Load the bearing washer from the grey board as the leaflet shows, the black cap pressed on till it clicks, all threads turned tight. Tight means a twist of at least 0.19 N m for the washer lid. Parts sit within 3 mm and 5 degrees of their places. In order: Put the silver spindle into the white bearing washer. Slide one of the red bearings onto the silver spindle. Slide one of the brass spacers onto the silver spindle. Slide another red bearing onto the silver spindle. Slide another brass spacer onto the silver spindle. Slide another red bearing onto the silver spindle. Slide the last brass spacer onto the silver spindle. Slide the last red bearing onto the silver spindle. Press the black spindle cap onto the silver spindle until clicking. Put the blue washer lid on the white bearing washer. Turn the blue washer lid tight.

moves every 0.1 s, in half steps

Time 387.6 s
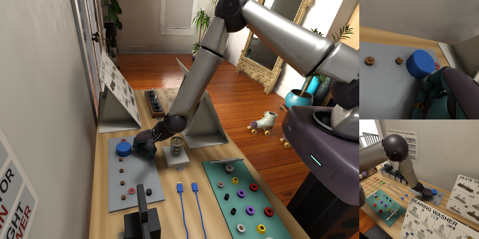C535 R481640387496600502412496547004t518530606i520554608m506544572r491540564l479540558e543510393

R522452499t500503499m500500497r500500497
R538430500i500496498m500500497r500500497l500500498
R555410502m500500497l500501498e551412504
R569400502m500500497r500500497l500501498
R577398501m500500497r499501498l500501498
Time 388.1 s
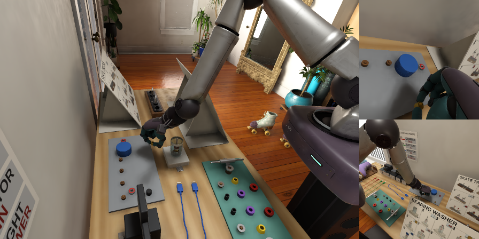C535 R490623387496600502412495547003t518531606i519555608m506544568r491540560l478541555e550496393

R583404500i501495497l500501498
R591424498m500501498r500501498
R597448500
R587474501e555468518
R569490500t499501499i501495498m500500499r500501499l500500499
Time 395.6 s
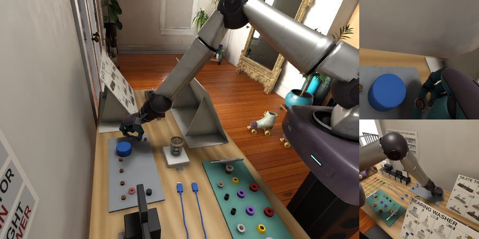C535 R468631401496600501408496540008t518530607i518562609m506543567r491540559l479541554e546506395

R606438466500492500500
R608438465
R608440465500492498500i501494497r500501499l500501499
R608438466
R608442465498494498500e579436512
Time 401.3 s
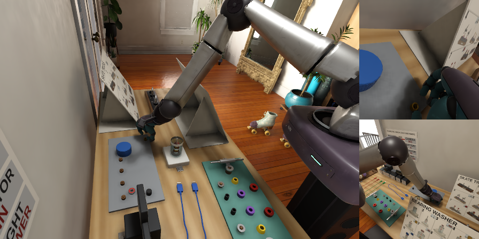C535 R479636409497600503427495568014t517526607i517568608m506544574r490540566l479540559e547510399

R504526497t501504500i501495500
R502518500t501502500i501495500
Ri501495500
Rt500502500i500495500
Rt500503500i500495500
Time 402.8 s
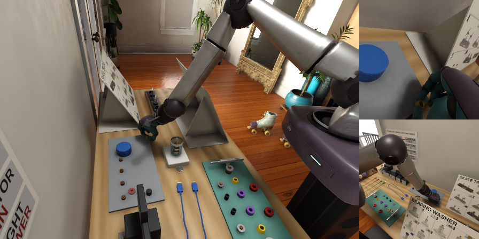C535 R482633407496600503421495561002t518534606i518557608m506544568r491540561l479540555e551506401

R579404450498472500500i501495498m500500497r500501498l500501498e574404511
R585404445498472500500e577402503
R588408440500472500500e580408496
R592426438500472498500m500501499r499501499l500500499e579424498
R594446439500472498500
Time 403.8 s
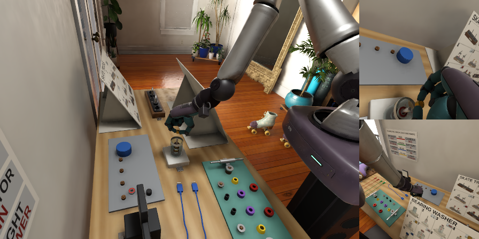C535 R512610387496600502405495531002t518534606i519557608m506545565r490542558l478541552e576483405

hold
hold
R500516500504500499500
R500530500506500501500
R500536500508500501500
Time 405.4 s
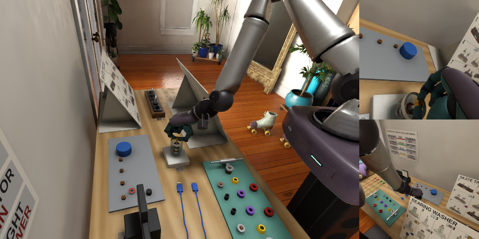C535 R512618387495600506405493530003t518533607i518558609m506545565r490542558l478541552e571491408

Rt500495500i500505500
Rt499487500i498516499m500499504r500498503l501499502
Rt499491500i498513499m500500506r500497504l501498503
Rm500500506r500499506l500499505
Ri500502500m500500505
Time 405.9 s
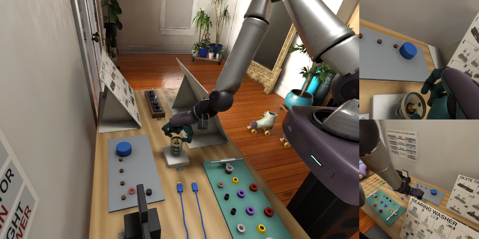C535 R512618387495600506405493530022t517521606i517573607m506544571r490540562l478539556e571491408

Rm500499504r500501503l500500503
Rr500500502
R502496500r500500502l501500502
R502494498
R502490498500492500500
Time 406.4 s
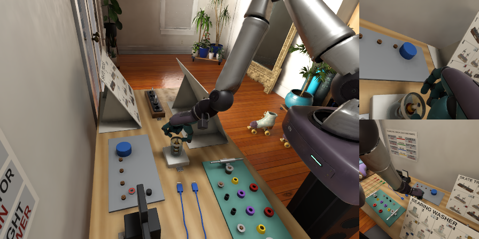C535 R512618387495600506405493530022t517521606i517573608m506543574r490540566l479539559e571490408

R499486496500482500500
R497484494500474500500
R492482487500470500500e523490507
R487488478500468498500e515496506
R479494471500466498500e505504505
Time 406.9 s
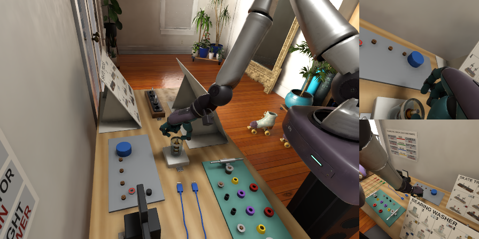C535 R511615385494600505401494514022t517521606i517573608m506543574r490540566l479539559e575488408

R472502464500462498500e493512507
R470508460498460500500e487520508
R467512458498460500500e483526511
R469516458498460500500e484532513
R469518458500458500500e484536515
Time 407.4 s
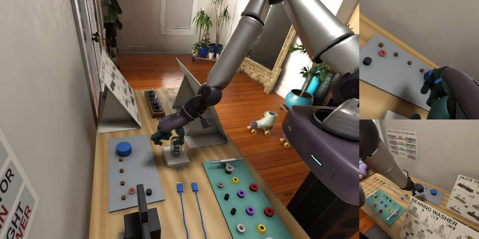C535 R503617376494600503402495482022t517521606i517573608m506543574r490540566l479539559e572492410

R469520458500456498500e484542517
R469518458500454498500e484544517
R469518458498454498500e482546517
R469518458498452500500
R470520460498454500500
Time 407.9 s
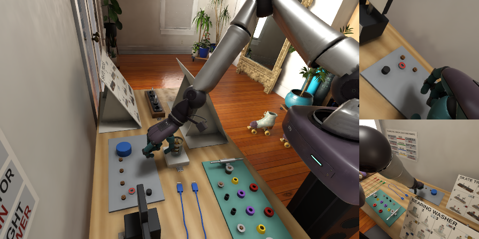C535 R496622367495600501413496450022t517521606i517573608m506543574r490540566l479539559e568501413

R470520460500454500500
R470520460500454500500
R469518458500452498500
R469520458498452498500
R469520458498454498500
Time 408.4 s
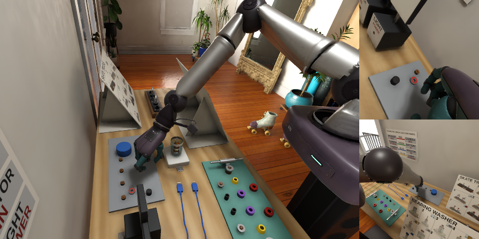C535 R489626359496600499436496424022t517521606i517573608m506543574r490540566l479539559e562513414

R470520460498456500500
R469518458500456500500
R470518460500458500500
R469520458500458498500
R472520462500460498500
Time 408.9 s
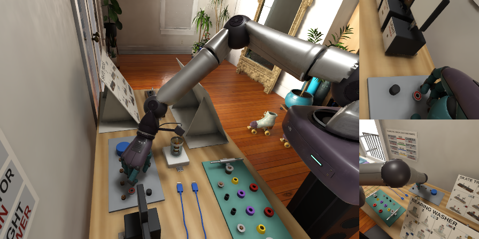C535 R482631350498600497463496407022t517521606i517573608m506543574r490540566l479539559e554525411

R475518465498460498500
R477518471500462500500
R482516476500466500500
R487516480500468500500
R492516485500470498500
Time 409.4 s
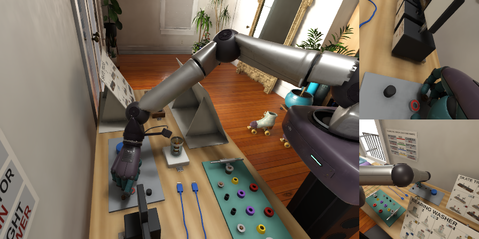C535 R478635345499600496488496401022t517521606i517573608m506543574r490540566l479539559e546534404

R495514491500474498500
R497510494500482500500
hold
hold
hold
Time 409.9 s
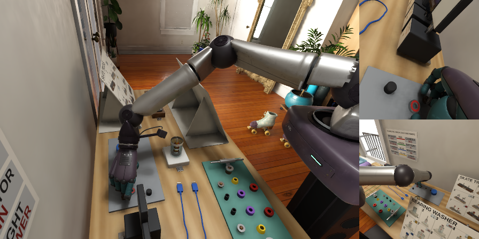C535 R477636344500600496499496400022t517521606i517573608m506543574r490540566l479539559e543538401

R504512499t500505500i500495500
R504522499498498500500
R504526499i500495500
R502518500i501495500
R502508500500500500500i500495500
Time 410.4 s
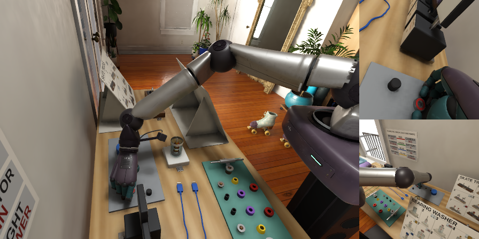C535 R477640344500600495500495400014t517526606i517567608m506543574r490540566l479539559e543541400

Rt501501500i501495500
Rt501503500i501495500
Rt501504500i501495500
Ri500495500
Rt500501500i500499499
Rt500502499i500497498m500500498r500500498l500500498
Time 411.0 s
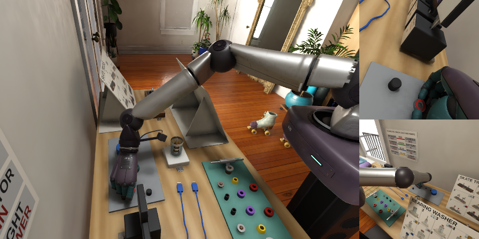C535 R478640344500600495499495400009t517528606i518561608m506543574r490540566l479539559e543541400

R502500500500502500500t501503498m500500497r500500497
R504498499500508500500t501504499i501495498m500500497l500500497
R504494499500518500500t500503499m500500497r500500497
R504488501500526500500m500500497r500500497l501501498
R505484505500530500500m500500497l501501498
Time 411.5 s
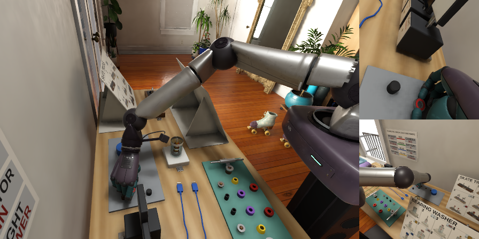C535 R478640344500600496489496401008t518530607i518562608m507543569r490540561l479540556e544540402

R510478511500532500500m500500497r500500497l500501498
R515474516500534500500
R522470523500538500500m500500497r500501498l500500498
R527468530500540500500
R532466536500540500500
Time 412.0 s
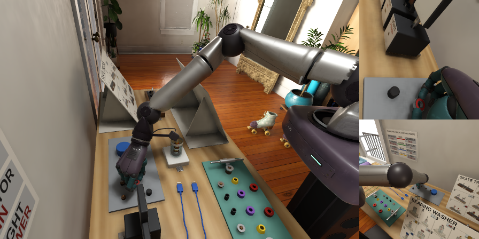C535 R481634348499600496463496407008t518530607i518562609m507543565r490541559l479540553e550531408

R534466539500542500500m500501499r500501499l500501499
R535466541500542502500
R535468541500544500500
R535468541500544500500
R534468539500546500500
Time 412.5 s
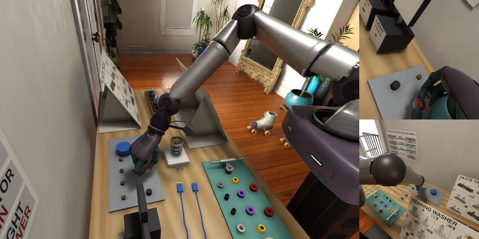C535 R488627357497600496436496424008t518530607i518562609m507544564r490542558l478541552e559518414

R534468539500546500500
R535468541500548500500
R537468541500548500500
R537468541500548500500
R536470539502546500500
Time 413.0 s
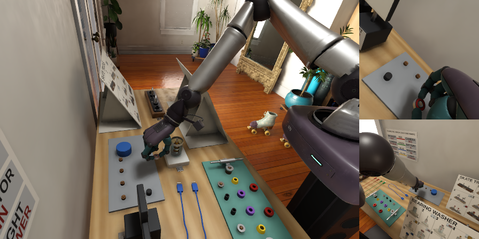C535 R495621366496600497413495451008t518530607i518562609m507544564r490542558l478541552e567504414

R535470541502546500500
R535468541502546500500
R535468541500544500500
R534468539500544500500
R534470539500542500500
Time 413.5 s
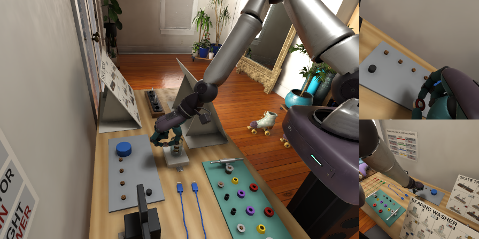C535 R502614375496600499402495482008t518530607i518562609m507544564r490542558l478541552e572492410

R534470539502542500500
R535474541502540500500
R534478537500540500500
R532484536500538500500t498502498i501494497
R529490530500536498500
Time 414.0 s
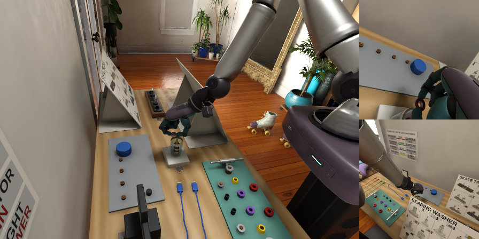C535 R509610383495600500401495511008t517530607i518562609m507544564r490542558l478541552e576483405

R524496527502532500500
R519500519500530500500
R515500516502526500500
R509500509500518500500
hold
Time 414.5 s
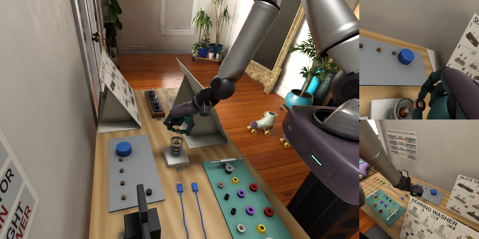C535 R512610387496600501405496530008t517530607i518562609m507544564r490542558l478541552e575480402

hold
hold
hold
R502516500504500499500
R502532498e476532514
R502540498506500497500e472538516
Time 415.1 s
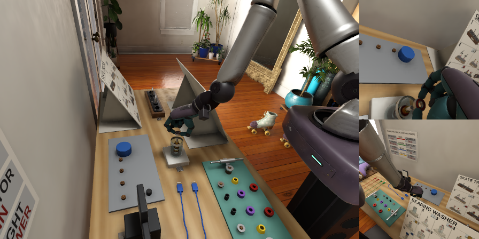C535 R512613387496600502405496530008t517530607i518562609m507544564r490542558l478541552e573482402

R500534498e476534514
R502524498504500499500e481526509
R502518498e487520508
hold
hold
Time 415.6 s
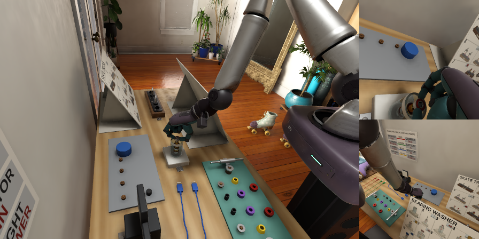C535 R512618387497600504405496530008t517530607i518562609m507544564r490542558l478541552e569488405

R502500500
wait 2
Rt500501499i501497498
Rt500501500i500499500
Rt500498500i500502500
Rt499495501i499504500
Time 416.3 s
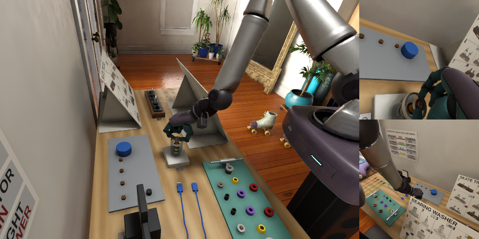C535 R512618387497600504405496530009t517529607i518563609m507544564r490542558l478541552e569488405

Rt499491501i499509499m500500502r500500502l500500502
Rt500495500m500499506r500499505l500498504
Ri499504499m500499507r500499504l500499503
Rm500500506r499500503l501498503
R502498500m500500504r500500502l501499503
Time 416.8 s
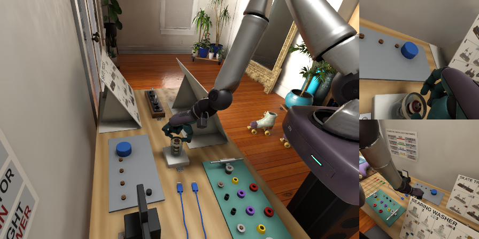C535 R512618387497600504405496530019t517523607i517571608m507543572r490541562l479540556e569488405

R502496500m500500503r500500502
R499488494r500500502
R493478481r500500502l500500502
R481482456
R466500424498498500500r500499501l500500501
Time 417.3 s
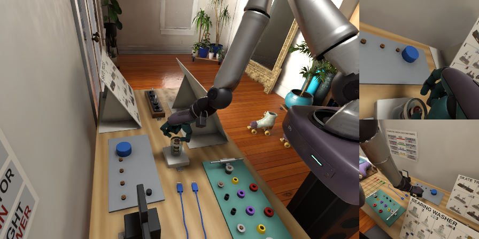C535 R510615383497600504405496530019t517523607i517571608m506543574r490541565l479539560e568486402

R455524402r500499501e423534461
R449542388498496500500
R448550386
R450552386498496500500
R451554390
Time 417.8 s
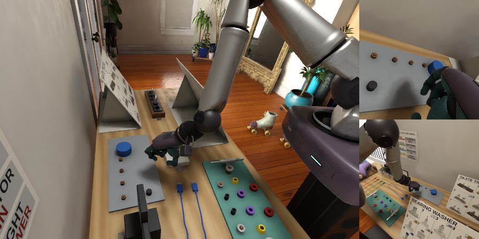C535 R499625360497600503404496528019t517523607i517571608m506543574r490540566l479539560e550495392

R452554394498498502500e423572445
R460550409498498502500
R469546432
R484534458
R493520481
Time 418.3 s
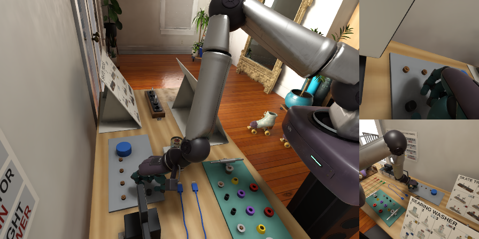C535 R491634344496600502404496527019t517523607i517571608m506543574r490540566l479539560e537508382

hold
hold
hold
R502512500498498500500t501505499i501495500
R502524498
R502526500t501505500i501495500
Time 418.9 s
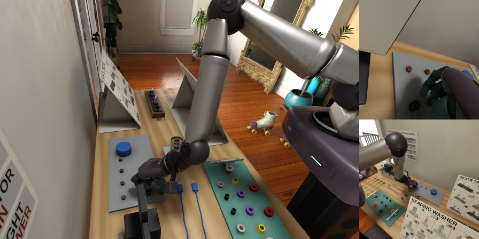C535 R491637343496600501404496527014t517526606i517567608m506543574r490540566l479539560e536511382

R500518500t500502500i500495500
R502508500i500495500
Rt500501500i500495500
R502500500t500503500i500495500
Rt500504500i500495500
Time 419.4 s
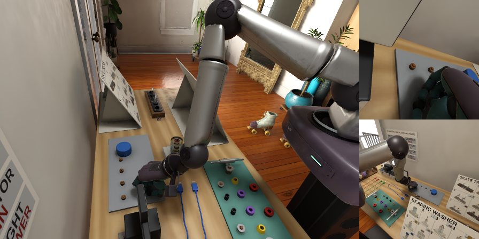C535 R491639343496600501404496526007t517529606i518560608m507543574r490540566l479539560e535514382

Ri500499500
Rt500502499i500498499r500500499l500500499
Rt501504498i501495497m500500497r500500497l500500498
R502498502t501506497i502492496l501500497
R503490504500502500500m500500497r500500497
R505478509500504500500t500506497m500500497r500500497l501501497
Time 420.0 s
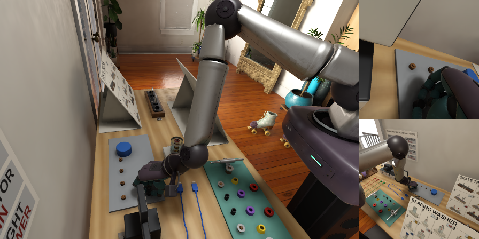C535 R491639343496600501404496527005t518531607i519560608m507543571r490540563l479539557e535513382

R514460528500508500500t499503498i500494497m500500497r500500497e524462523
R526444551500510500500t500503498m500500497r500500497l500500498e538446535
R538434575500512500500m500500497r500500497l500500498
R544430588500512500500m500500497r500501498l500500498
R547430596500512500500
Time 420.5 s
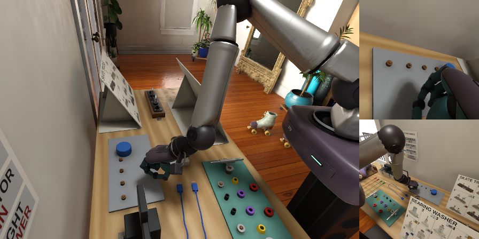C535 R496628354496600501406496533005t518532607i518560608m507543567r490540559l479540554e543502388

R547430598500512500500
R547430598500512500500t499503498m500501499r499501499l500501499e589420537
R549432598500512500500
R549438598500512500500
R546448592500510500500
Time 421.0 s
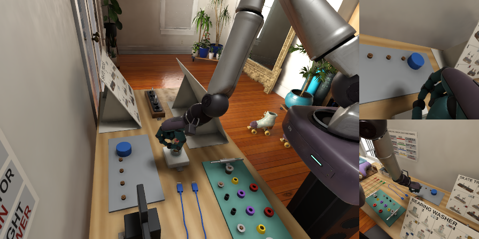C535 R505615373496600502409495541005t518532607i518560608m507544565r490541558l479541552e562485396

R538468579500510500500
R531486560500508500500
R520496535500506500500
R511500517
hold
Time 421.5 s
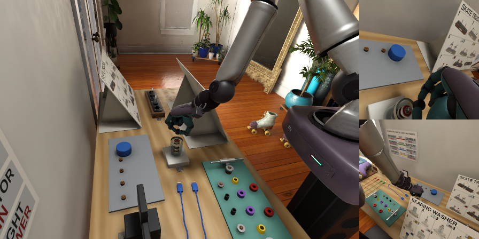C535 R512610387496600502412495546005t518532607i518560608m507544565r490541558l478541552e571480399

hold
hold
R502514498502500498500t500505497i502492496r500501500
R502530498t500508496i502490495m500500499r500501499e480530515
R502536498504500497500l500501499e476536518
R500530500i502489494
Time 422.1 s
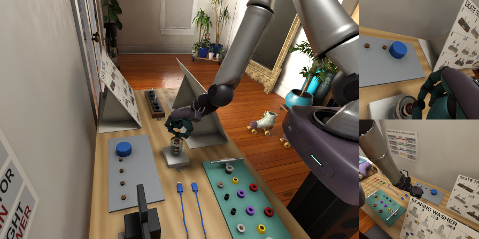C535 R512614387497600502412496547005t518532607i518560608m507544564r490542557l478541552e568484400

R500522500m500501499r500501499
R502520498
R502518500
R502518500
R502516500r500500499
